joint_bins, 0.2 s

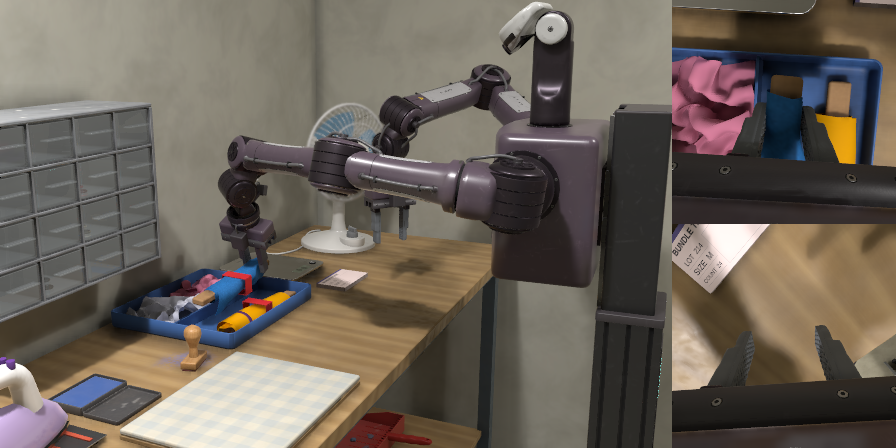R joints 126 44 -117 117 -78 22 21, 427 -185 947, 0 0 -100, -67 -74 0, 57. L joints 98 5 -106 39 -66 34 -142, 670 15 907, 6 -41 -91, -100 5 -9, 31. Torso joints 647. Base. Camera -156 1450 1405, 39 -89 -24, -92 -40 -1

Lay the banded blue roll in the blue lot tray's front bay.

128 128 128 128 128 128 128 131 126 125 125 122 129 131 126 60 128 128 128 128
